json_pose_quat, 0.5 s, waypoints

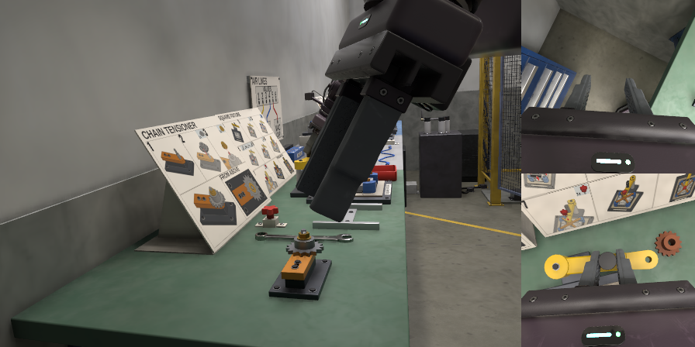R 232 -735 131, 48 -28 -83, -51 -86 0, 22. L 412 349 253, 50 0 -87, 0 -100 0, 48. Base. Camera 468 627 319, -5 -98 -18, -99 7 -8
{"right": {"position": [0.232, -0.735, 0.131], "rotation": [0.077, 0.923, -0.253, 0.281], "gripper": 0.022}, "left": {"position": [0.412, 0.349, 0.253], "rotation": [0.001, 0.966, -0.001, 0.257], "gripper": 0.048}, "base": [0.000, 0.000, 0.000]}

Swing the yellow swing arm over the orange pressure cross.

{"right": {"position": [0.202, -0.705, 0.131], "rotation": [0.145, 0.831, -0.473, 0.253], "gripper": 0.009}, "left": {"rotation": [0.002, 0.967, -0.001, 0.257]}}
